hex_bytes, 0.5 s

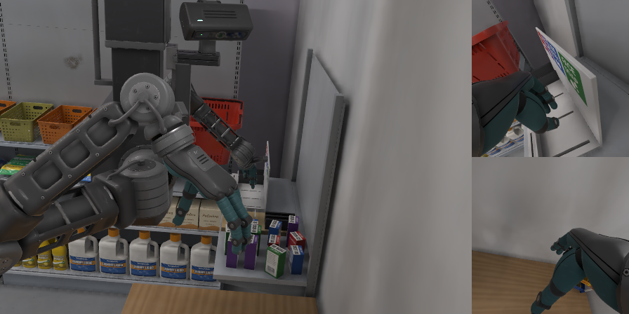R -13 389 641, 1 100 0, 90 -1 -45, 96, tips 15 -12 123, 21 106 124, 4 106 125, -13 107 122. L 130 852 1783, 19 98 5, -4 6 -100, 15, tips 15 -32 124, 24 -62 126, 6 -62 126, -10 -40 66. Base. Camera 953, 3 38 92, 100 -7 0

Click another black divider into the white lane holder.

8008008008008008000008008008008008008008008008008008008009F1D748077A58227F4D7A800800800800800800800800800800800800800800800
